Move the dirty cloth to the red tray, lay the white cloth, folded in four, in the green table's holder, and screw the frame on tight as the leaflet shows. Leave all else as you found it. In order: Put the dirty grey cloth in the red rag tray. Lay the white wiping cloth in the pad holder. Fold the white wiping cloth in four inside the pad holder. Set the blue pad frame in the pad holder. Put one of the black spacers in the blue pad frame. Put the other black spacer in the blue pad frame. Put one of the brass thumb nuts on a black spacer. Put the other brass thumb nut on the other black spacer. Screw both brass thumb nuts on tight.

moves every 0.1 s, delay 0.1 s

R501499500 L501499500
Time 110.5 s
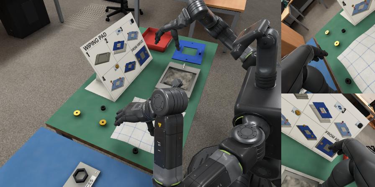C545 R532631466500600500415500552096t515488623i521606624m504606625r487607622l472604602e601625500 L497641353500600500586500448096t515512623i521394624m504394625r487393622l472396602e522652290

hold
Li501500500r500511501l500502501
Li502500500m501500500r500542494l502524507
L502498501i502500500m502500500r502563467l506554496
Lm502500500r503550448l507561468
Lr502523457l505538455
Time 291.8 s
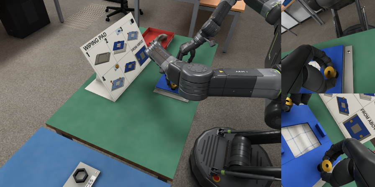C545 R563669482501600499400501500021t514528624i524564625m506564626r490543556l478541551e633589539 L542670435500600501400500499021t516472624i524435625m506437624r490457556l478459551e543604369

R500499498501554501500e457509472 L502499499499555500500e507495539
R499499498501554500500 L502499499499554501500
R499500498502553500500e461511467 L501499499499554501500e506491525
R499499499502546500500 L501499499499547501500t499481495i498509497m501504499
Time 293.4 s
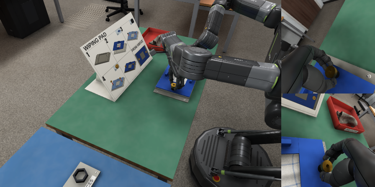C545 R563670482500600500443500582026t515526625i524567625m505566625r490543556l478541551e613595526 L542670436500600500443499582026t515474625i524432625m507434625r490457556l478459551e545601387

R501498499500447500500i500502500e540492529 L500499498500447500500i500499500e494506470
R501499500500447500500t500499500i500501500m500502500r500499501l500499501 L500499498500447500500
R501499500500448500500r500497503l500499504e535489519 L500498498500448500500e496501458
R500498500500454501500t500501500m501501500r500498506l500499503 L500499499501455500500t501500499
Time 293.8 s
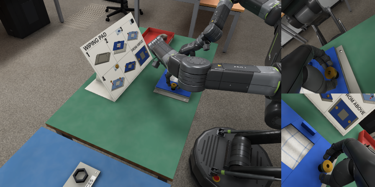C545 R563670481501600500402501519032t515522625i524570625m505569625r490542556l478541551e629591537 L542670435499600500402499519031t516476625i524430625m507432625r490457556l478459551e543604374

R500498500499461501500r500499504l501499506e511480501 L500499499501461500500e500498465
R501499500499466500500r500500503 L501499498501465500500t500501500m500499500r500501502l500501501
R500498501500472500500r500500502l501499504e492468486 L501498498501472500500
R499498501500478500500r500500502e492479489 L500498499501478500500t500499500l500501501
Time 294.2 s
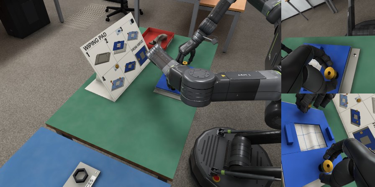C545 R563670481501600500409501459032t515523625i524570625m506570625r490540562l478539557e635582538 L542670435500600500409500459032t516477624i524430625m507431625r490458556l478459551e543603359

R498498500500481501500r500500502 L500499499500481500500t499499500r500501504l500500502
R500499500500481501500r500500502e506526511 L501499500500481500500r500500504l501501505
R501500500500481500500r500500502 L502499500500481500500r500501503l500500504
R502500501500478499500r500500502 L501499500500479500500r500500502l500500502e504492483
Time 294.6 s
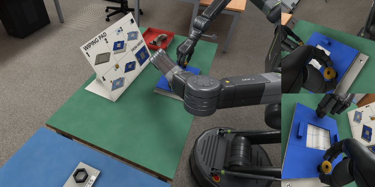C545 R562669481500600500425500434032t515523625i524570625m506570626r490540564l479539559e634581538 L542670435500600500426500433031t516476624i524430625m507431625r490459560l478460554e544602351

R501499499500471500500 L500499499501472500500r500500502l500500502
R501498499500465500500 L500499499501465500500r500500502
R501499499500466500500 L501499499500466500500r500500502e505480487
R501499499499471501500 L501498500500472500500r500500502l500500502
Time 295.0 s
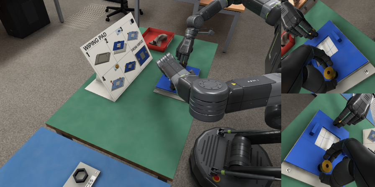C545 R563669482500600501458501409032t515523625i524570625m506570626r490540566l479539559e634595540 L542670435500600500459500409031t515476624i524430625m507431625r490459563l478460557e546598343

R501499500500476500500 L501499500500477500500r500500502e503475502
R501499500500478500500 L502499500500478500500e503467509
R500499499500478500500e484504490 L502499499500478500500r500501501l501500501e503468511
R501500500500478500500 L502499499500478500500l501501501e503480505
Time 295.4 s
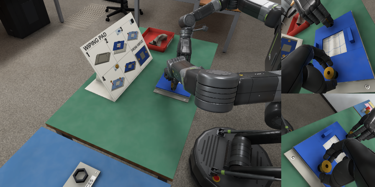C545 R563669481500600500495500400032t515523625i524570625m506570626r490540566l479539559e628601538 L542670435500600500495500400031t515476624i524430625m507431625r490459565l478460559e547586343

R500498499500479500500 L502498500500479500500e500499499
R501501499501479500500e490504492 L501500499500479500500e498516493
R500499500501480500500 L499499500500479500500
R500499500501479500500 L500498500500478500500
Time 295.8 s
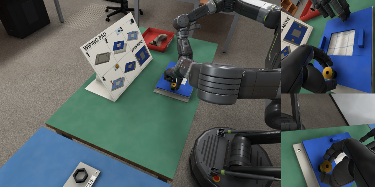C545 R563669481499600500527500404032t515523625i524570625m506570626r490540566l479539559e621602533 L542670435500600500526500404031t515476624i524430625m507430625r490460566l479461560e548584343

R501499500500471500500e477500480 L501498500500470500500
R501499500500460500500 L501499500500460501500
R501499499501453500500e470499469 L501499501500453501500
R501500499501449500500 L500500501500449500500
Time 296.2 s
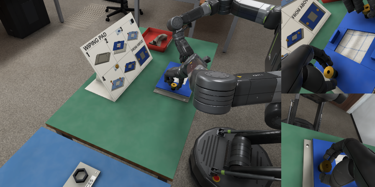C545 R563669481499600499566500425032t515523625i524570625m506570626r490540566l479539559e612603526 L542669435500600500565500424031t515476624i524430625m507430625r490460566l479461560e546591344

R500498500501448500500e476495470 L500499501500447500500e492508548
R501499501501448500500 L501499500500447500500
R501499501501452500500e486492480 L503499500499452500500e498508547
R501499500501460500500 L503500500499460500500
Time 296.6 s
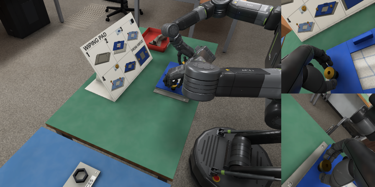C545 R563669481499600499600500491032t515523625i524570625m506570626r490540566l479539559e603602514 L541669435500600501600500491031t515476624i524430625m507430625r490460566l479461560e543596361

R501498500501473500500 L502499500499473500500
L502500500499487500500
R501500500501497500500
hold
